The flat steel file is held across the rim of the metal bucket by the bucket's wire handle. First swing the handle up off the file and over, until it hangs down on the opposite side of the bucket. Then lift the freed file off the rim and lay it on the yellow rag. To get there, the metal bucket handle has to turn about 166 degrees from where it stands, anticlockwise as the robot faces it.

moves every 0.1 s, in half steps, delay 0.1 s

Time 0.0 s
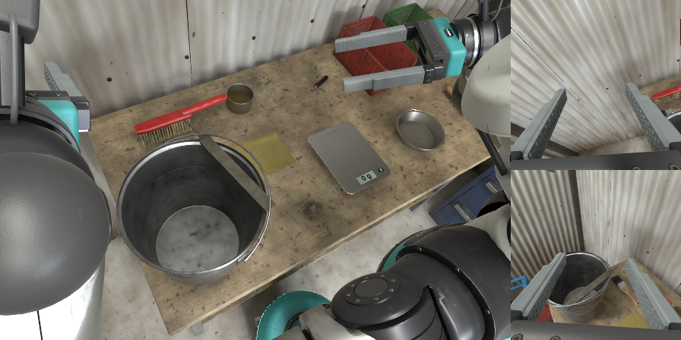C559 R539585347406533502506512599080e626620373 L448564314450538578585536538080e475601236

hold
L511510506500500497500
L528526515499498493500
L547542527496496487500
L563554535498496483500
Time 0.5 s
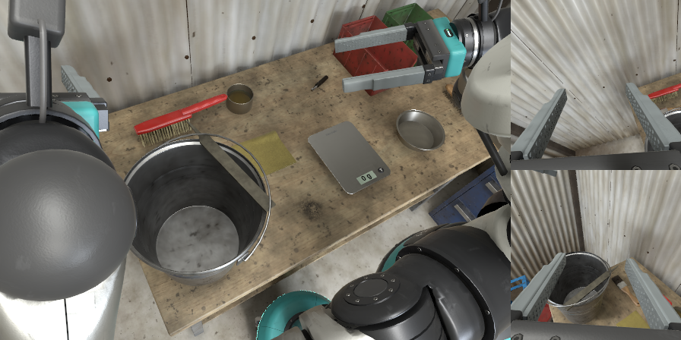C559 R538585347406533502506512599080e626620373 L452568316450540577586533539080e475602237

L570560536498496480500
L574566538496496479500
L572564542496496479500
L569560545497496476496
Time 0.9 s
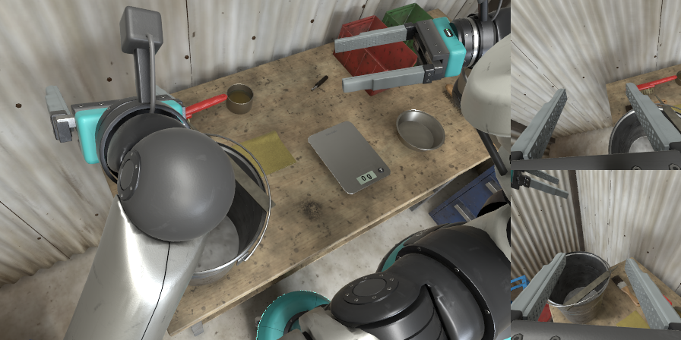C559 R538585347406533502506512599080e626620373 L467581325454549574589521541080e475599235

L563558550497496473500e531372463
L559554557495496472500e537356490
L560556561495496469494e532370528
L564560563495496469500e522396553
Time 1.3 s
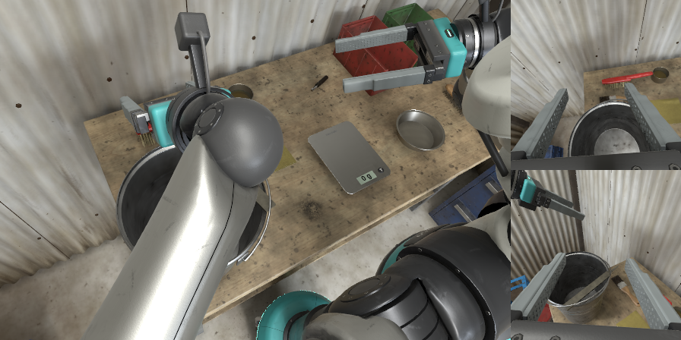C559 R539585347406533502506512599080e626620373 L481594336462560570589504545072e481574230

L566562556495496469493
L568566549497496467500
L565564540498494466493
L561564530495494466500
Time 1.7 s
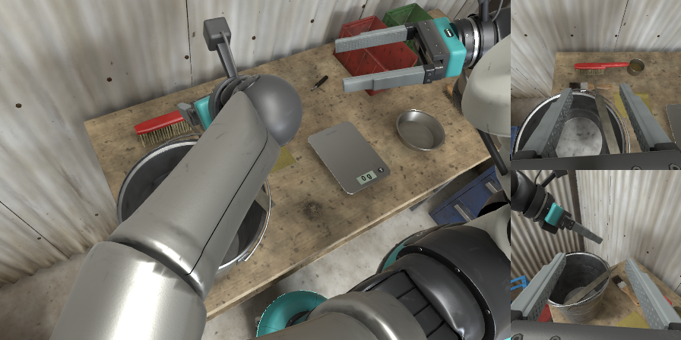C559 R539585347406533502506512599080e626619373 L495609347474571566586485550059e485556243

L555558520495496466494
L551556510495494466500
L544550500495494466493
L537546493495494466500
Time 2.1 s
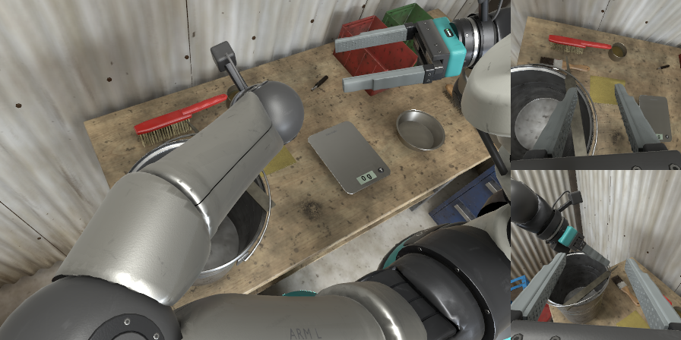C559 R539585347406533502506512599080e626619373 L506622350490578562577467555046e484554255

L529536490495494469497
L520526489495496477500
L512514492498498486500
L504506496
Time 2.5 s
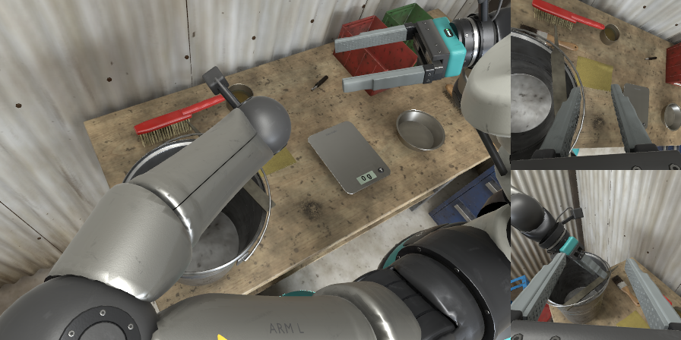C559 R538585347406533502506512599080e626619373 L512628348503581559566454559040e481558256

hold
hold
hold
L503516500499500499496
L507536502499502499490
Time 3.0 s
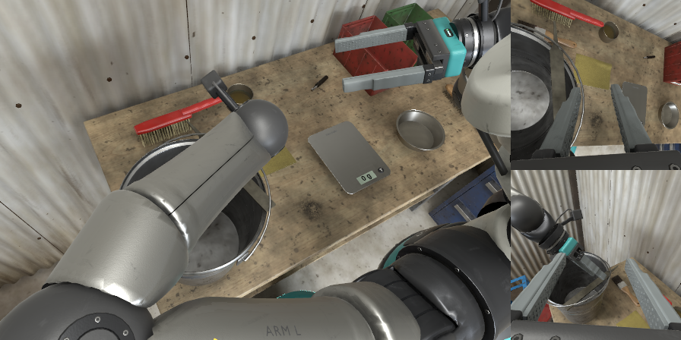C559 R539585347406533502506512599080e626620373 L512629348504580559566453559040e480559255

L508552503497504500500
L508562503496504498496
L507560504497502497500
L504552504499502499500
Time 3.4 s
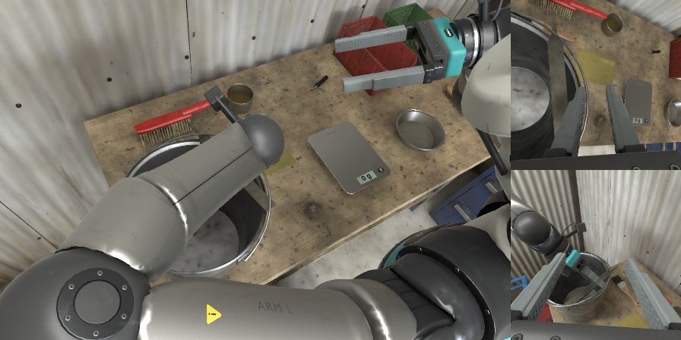C559 R539585347406533502506512599080e626619373 L514639348506582557566454559026e479562261

L503538503499502499500
L501524501
L501512501
L500502500500500500497
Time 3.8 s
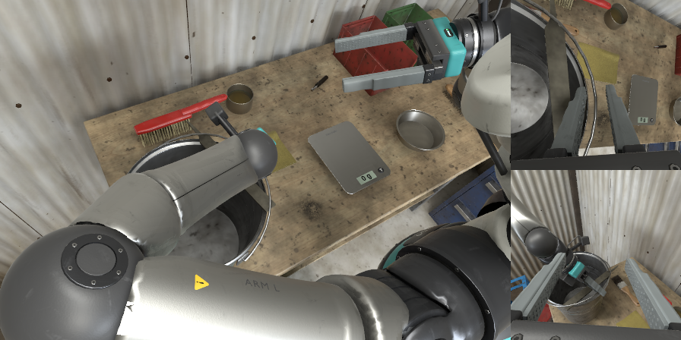C559 R539585347406533502506512599080e626619373 L514648349508582556566453559026e477566266

hold
L500500500500500500481
hold
hold
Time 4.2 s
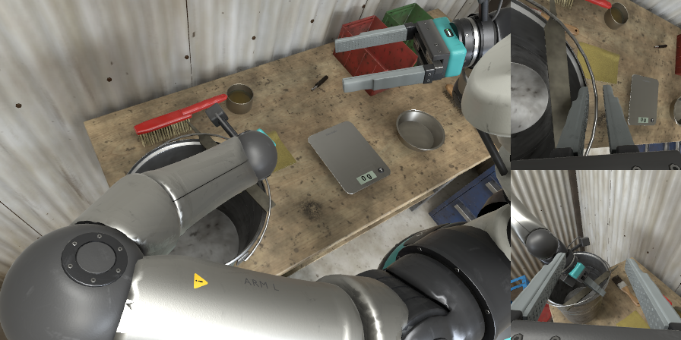C559 R539585347406533502506512599080e626619373 L515648349508582556566453559014e476566266

hold
L501500501500500500497
hold
hold
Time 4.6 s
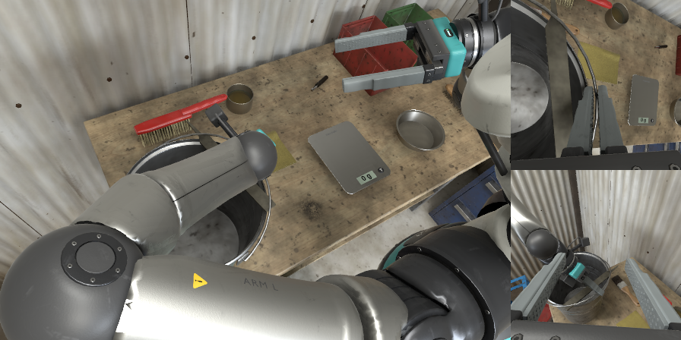C559 R539585347406533502506512599080e626620373 L514648349508582556566453559005e476566266

L494480497501502501506
L488458490501504501500
L474436481501502504500
L463426469500500506500
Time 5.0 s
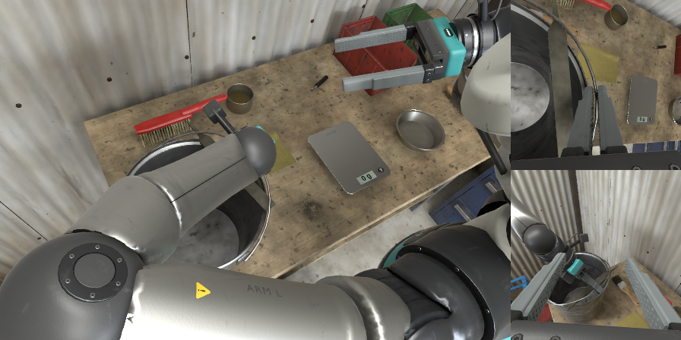C559 R539585347406533502506512599080e626620373 L513644348508582556566453559006e477564262

L450428459501498507500
L445436453503498509500
L442450450503496509500
L445462453503496509500
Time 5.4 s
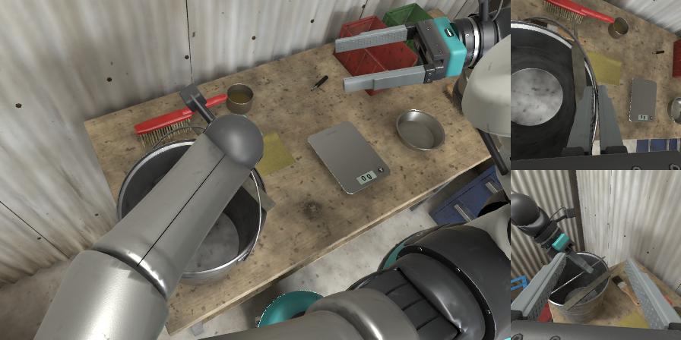C559 R539585347406533502506512599080e626620373 L504629340504582557568456559005e479567243

L450474456503496509500
L462484465504498507500e482666490
L470488471503500506500e487672521
L468492472503498506500e502634523
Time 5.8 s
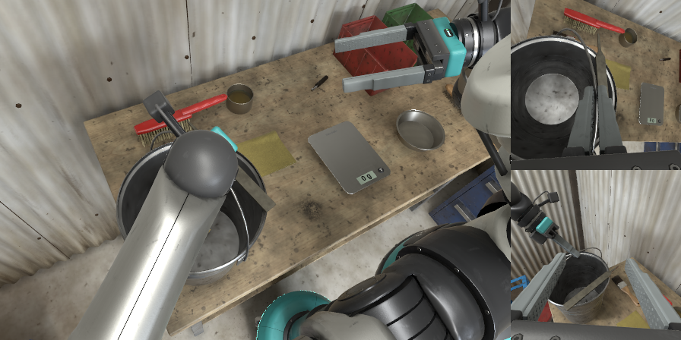C559 R538585347406533502506512599080e626620373 L493623330498581559569458560005e476593233

L468498472503496506510
L455504460505494509500
L437514444507494513516
L430532437504494513500e553596475
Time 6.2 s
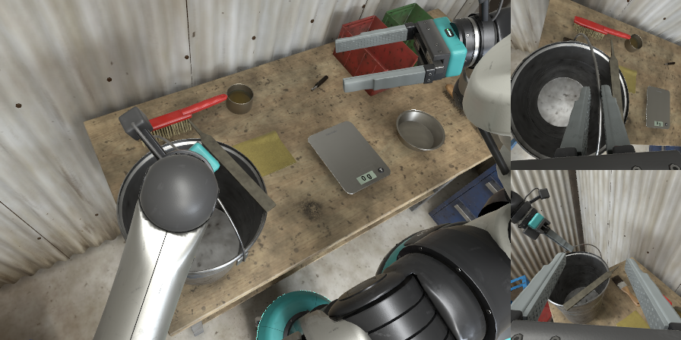C559 R539585347406533502506512599080e626619373 L486622324493579561569460560015e478618236

L433550440501494510513e559574461
L441564446500496508500
L449574454498498504507
L464570468
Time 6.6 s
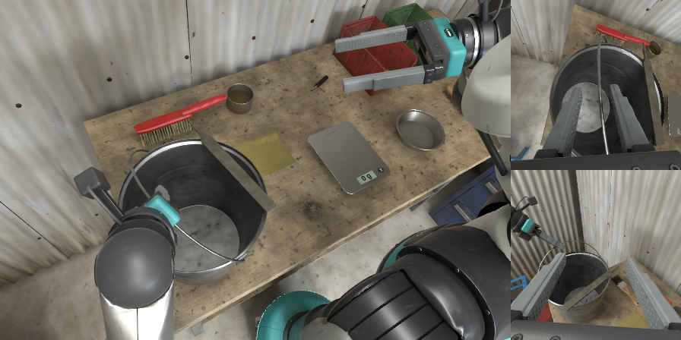C559 R539585347406533502506512599080e626620373 L472631312486576563571463560037e491637231

L478554479
L489534488
hold
hold
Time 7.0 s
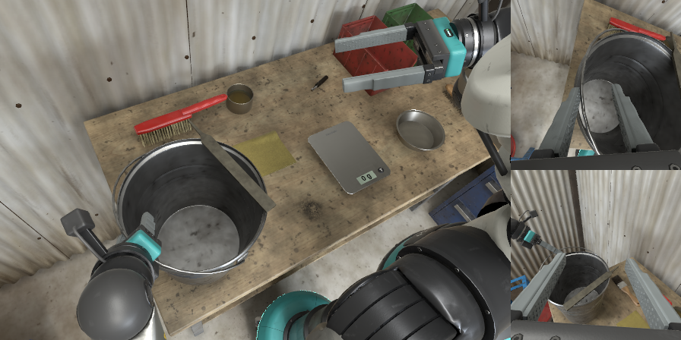C559 R539585347406533502506512599080e626620373 L466643307485576563571464561042e501644228

hold
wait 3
L501498501
hold
hold
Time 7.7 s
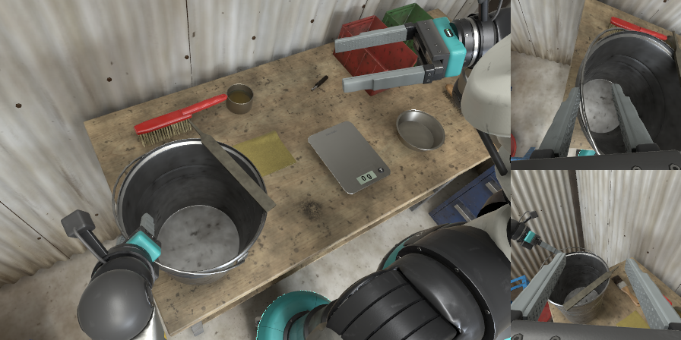C559 R539585347406533502506512599080e626620373 L466643307485576563570464561042e501644228

L496508501499500501500
L492516500
L489526497
L490532495
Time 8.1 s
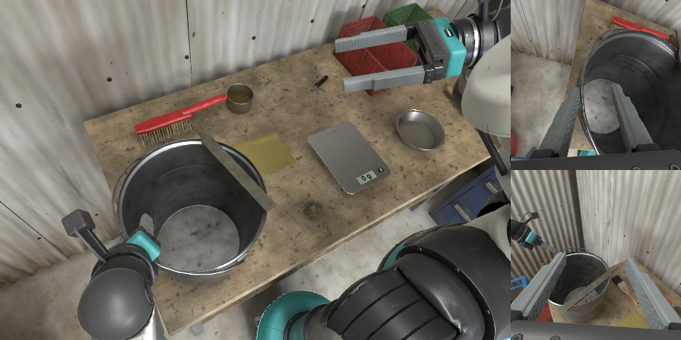C559 R539585347406533502506512599080e626620373 L465644307484577562571465561042e501645227

L493538496500498500500
L496542496
L499542499
L503540500
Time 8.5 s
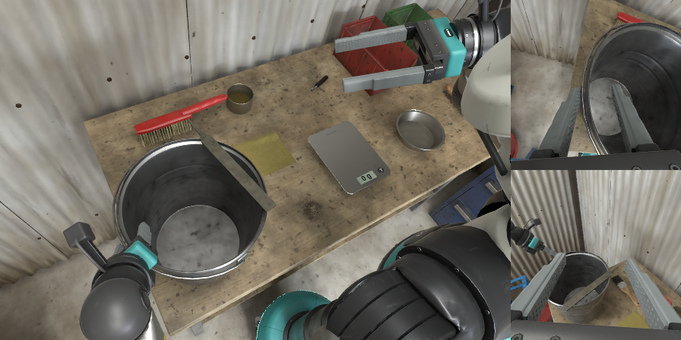C559 R539585347406533502506512599080e626620373 L463652306484577562570465562042e506648226

L503532500
L504522502
L501512501
hold
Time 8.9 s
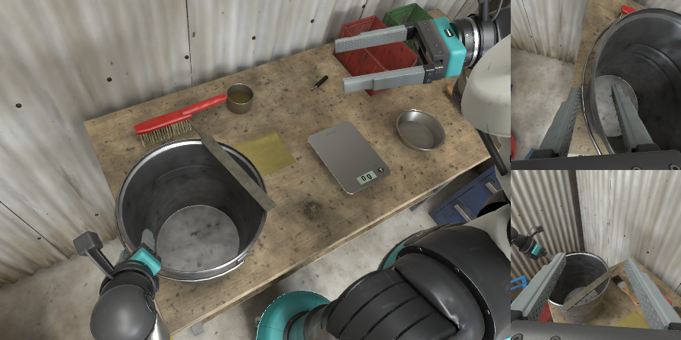C559 R539585347406533502506512599080e626620373 L464659306484577562570465562042e511650226

hold
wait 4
L499500499
hold
hold
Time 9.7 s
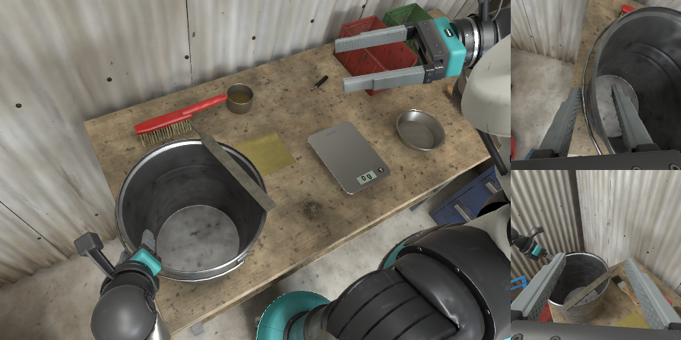C559 R539585347406533502506512599080e626620373 L464660306484577562570465562042e511650226

hold
R486498491499506496500 L493482496
R471500481498512489500 L486462488499502499500
R456510470495518483500 L478438482
R447528464494522479497 L474418478501500499500
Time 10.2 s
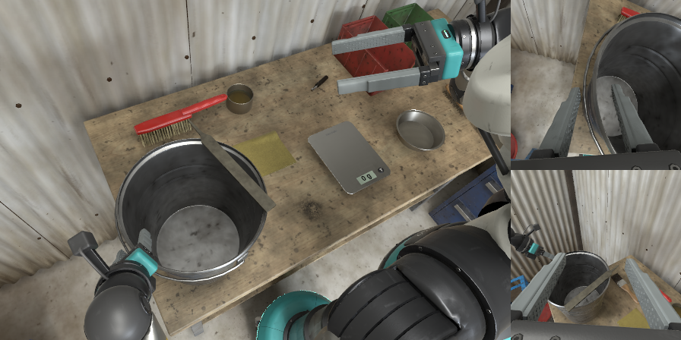C559 R536585345407536505511513599080e621615375 L462656305484577562570465562042e508649226

R449550463492524477500 L478406474501494499500
R453568465492526477492e428448491 L484406468500488500500e455446484
R458582473495526477500e447444490 L484412457500488500500e467438468
R462592480495526477492e449454487 L483422447500490500500e480438461
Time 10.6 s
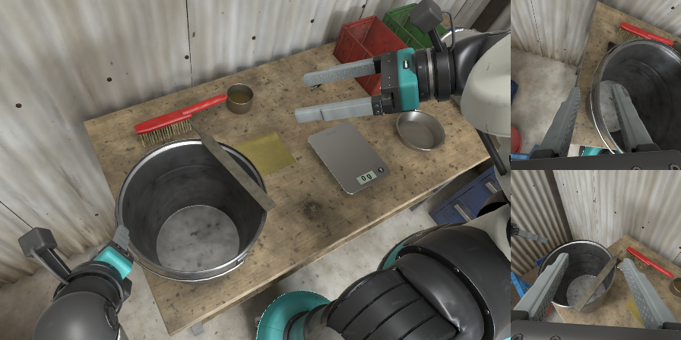C559 R525595337417552519530514594069e602603374 L458637299482577562567464565042e498639224

R464598487495526477500e450464481 L485442451500492500500e493450466
R463600493496528479491e446474477 L487460463500494500500e498464474
R466598499495528480500e446482474 L492480480e500482486
R472596502495528480491e448490474
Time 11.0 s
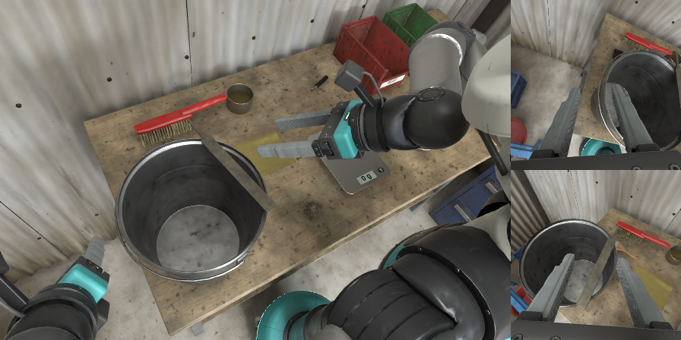C559 R516616335432565534551510585053e591594371 L455624289478577560563464569042e495628217

R479586506498530480500e450484470
R484574509499528482495e454490472
R490550507498524486500e465496475
R494524505497518491500e478492482 Le500500500
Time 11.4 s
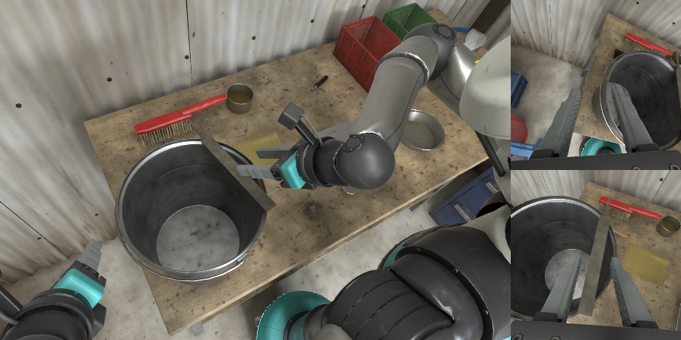C559 R511635336451574545569502572039e580592364 L454623288478577560563464569042e495628217

R500512503e489496491
R499502501499502499500
hold
R500500500
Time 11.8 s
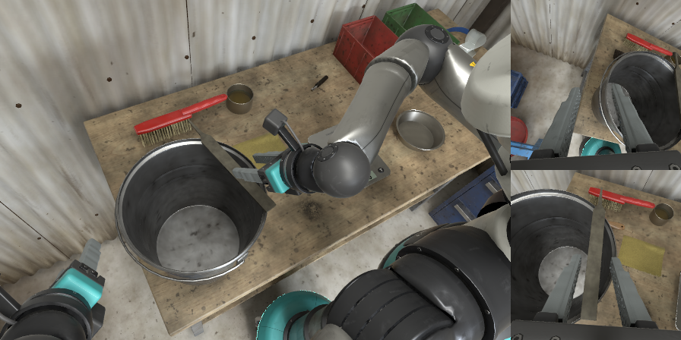C559 R510638337458576548575500566039e577591362 L454623288478577560563464569042e495628217

R500500500
R496508504
R490520510
R485530517501502499500
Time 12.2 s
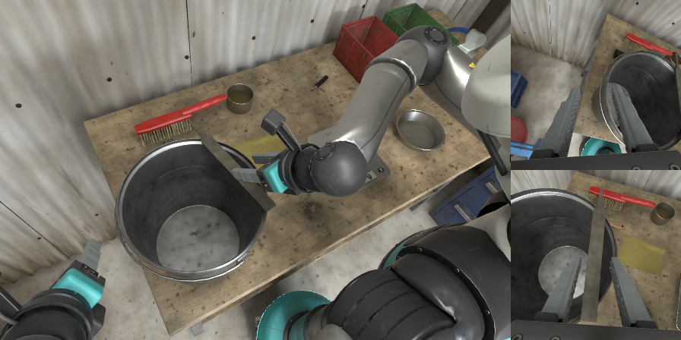C559 R510640338458577548575500566039e577591362 L454623288478577560563464569042e495628217

R482538519
R482538516500502500500
R487534515
R491522511
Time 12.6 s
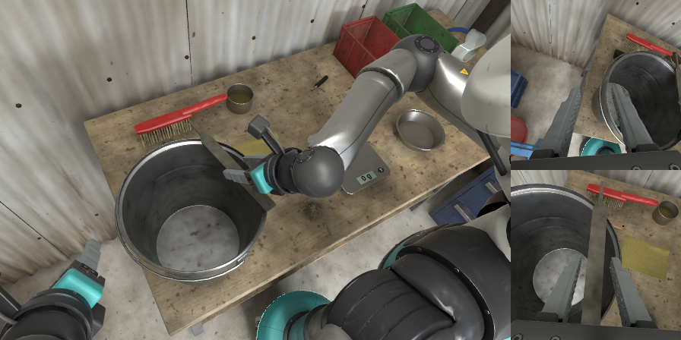C559 R506647342459577549576499565039e577595361 L454623288478577560563464569042e495628217

R493514507
R497508503
hold
hold
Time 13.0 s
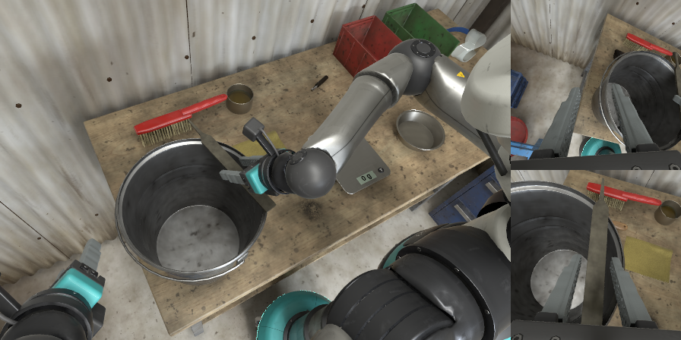C559 R505650343459577549576499565039e577597361 L454623288478577560563464569042e495628217

R500498500500500500461
hold
hold
hold
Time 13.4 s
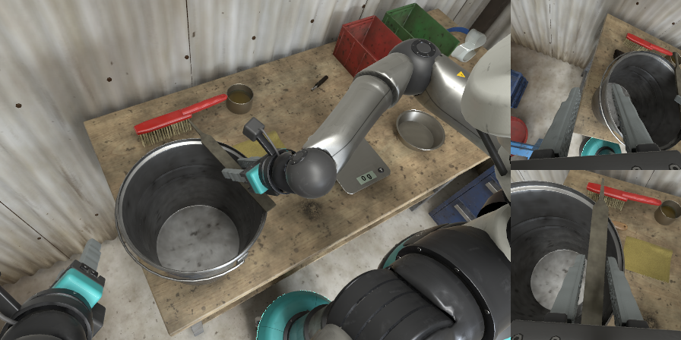C559 R505650343459577549576499565025e577597362 L454623288478577560563464569042e495628217

hold
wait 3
R501478504
R504456513499498501500
R512444530499484501500
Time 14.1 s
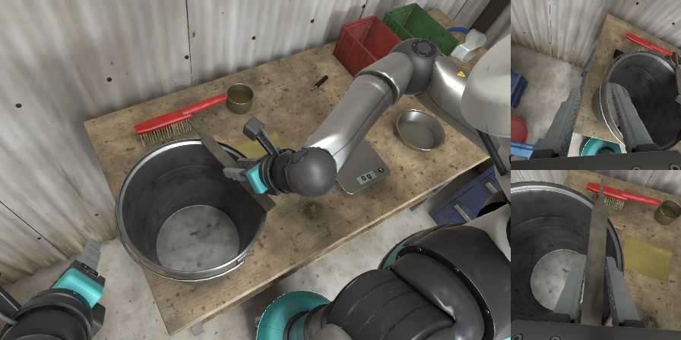C559 R505649343459577549576499565025e577597362 L454623288478577560563464569042e495628217

R520446547501470501500
R529462566501464501500
R534482580500462500500
R538506588500462500500e626510541
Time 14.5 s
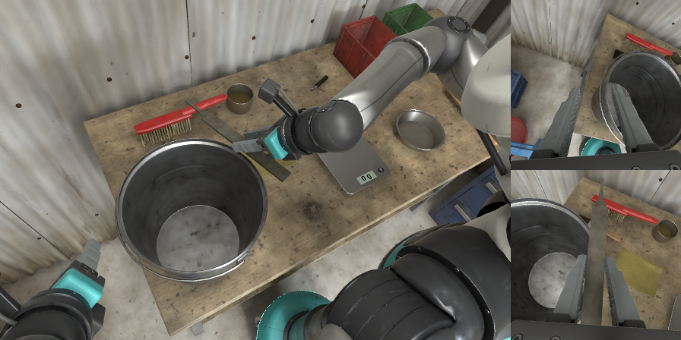C559 R509638353450577541563500578025e592591371 L454623288478577560563464569042e495628217

R540526589500466503500e618520526 L500500500
R540544586501468501500e606526516
R537558580500468500500e590530506
R532570572500468500500e568534499
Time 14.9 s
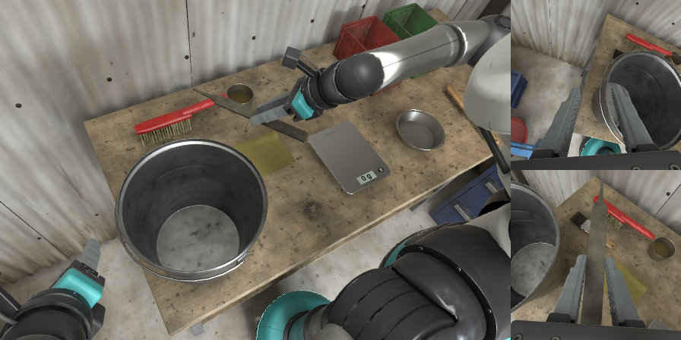C559 R517643372441577526540500591025e617595377 L454623288478577560563464569042e496628217

R526578563501470501500e547532497
R524588552501472501500
R521596543501472501500
R515602530501474501500
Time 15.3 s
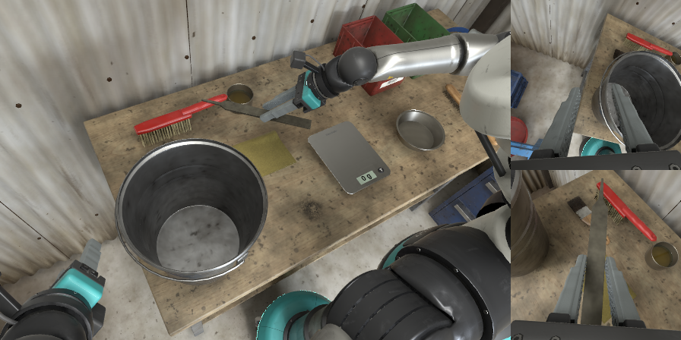C559 R524661386437577512519501598025e628603377 L454623288478577560563464569042e495628217

R511606523501476501500
R508608514500478500500
R504608510500484500500
R503608506503492500500
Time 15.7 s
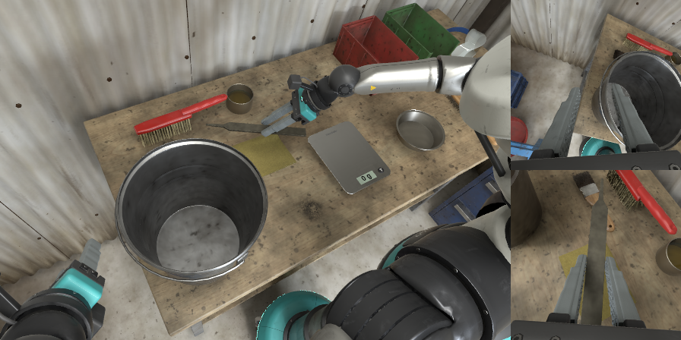C559 R527684392436576499501501600025e626615375 L454623288478577560563464569042e495628217

R501606501503496500500
R500592500
R499570501
R501538501
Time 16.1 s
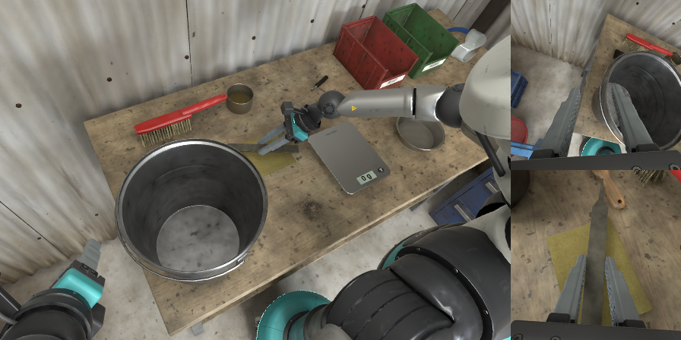C559 R527707392436577497496501600025e620630369 L454623288478577560563464569042e495628217

hold
R500498500
hold
hold
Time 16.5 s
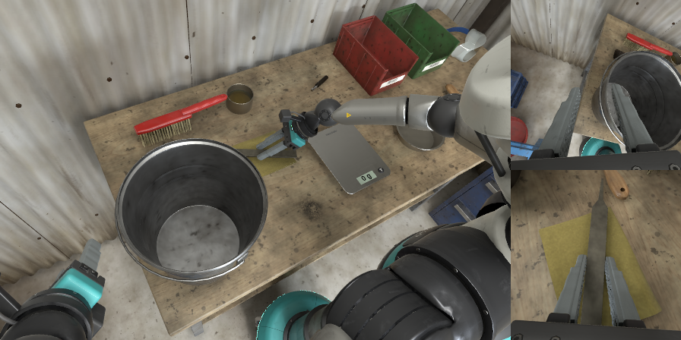C559 R527712393436577498496500600025e618633368 L454623288478577560563464569042e495628217

R500504500
R500508500
R500510500
R500510500
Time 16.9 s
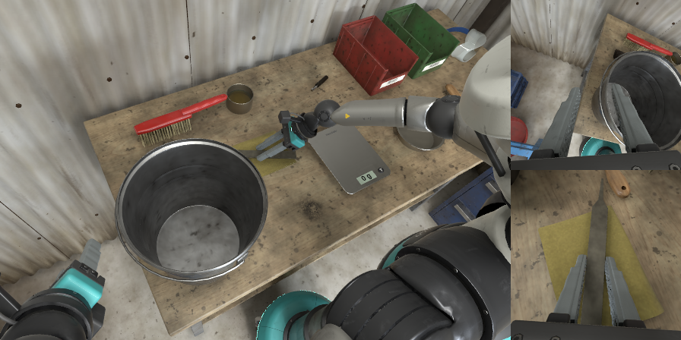C559 R527713393436577497496500600025e618634367 L454623288478577560563464569042e495628217

R500510500
R500510500
R500510500
R500500500
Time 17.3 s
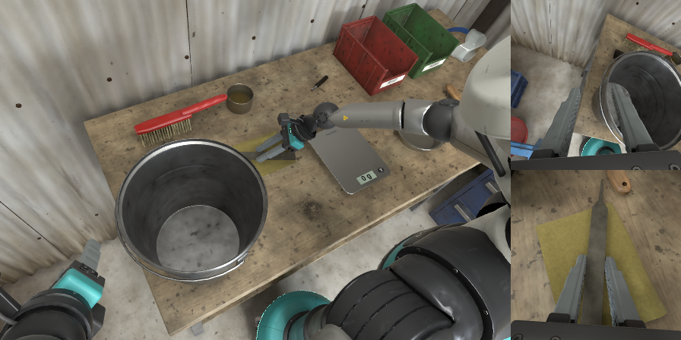C559 R527715393436577498496500600025e617635366 L454623288478577560563464569042e495628217

R501498499
hold
hold
hold
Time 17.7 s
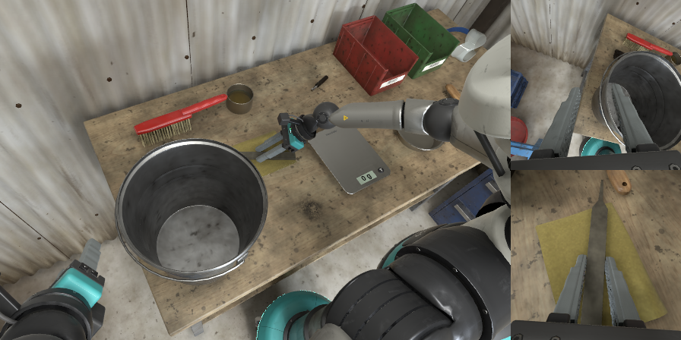C559 R527715393436577497496500600025e617635366 L454623288478577560563464569042e495628217

hold
R500500500500500500515
hold
hold
hold
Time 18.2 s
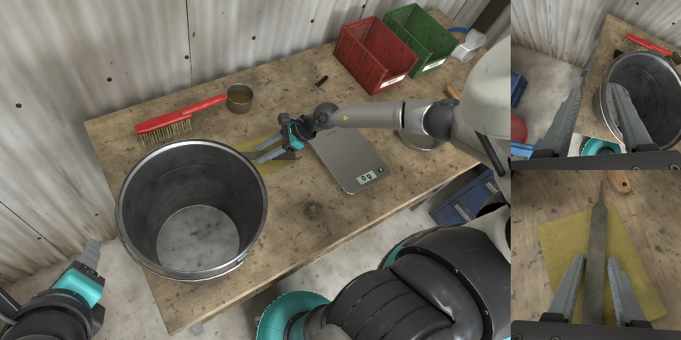C559 R527715393436577497496500600037e617635366 L454623288478577560563464569042e495628217

R501500501500500500504
R503488500
R504472499500500500505
R511448500
